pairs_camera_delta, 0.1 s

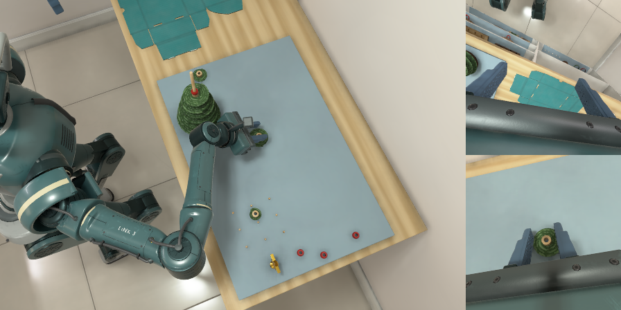R 74 -68 1138, 69 -11 72, 44 84 -30, 34. L -447 -392 958, 0 33 94, -58 -77 27, 110. Base. Camera 1116, 0 -33 -94

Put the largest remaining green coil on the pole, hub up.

R: position x=+0 y=-1 z=+3 rotation rx=+0.2 ry=+0.0 rz=+0.0 | L: position x=+0 y=+0 z=+0 | base forward=+0 left=+0 turn_left=+0.0
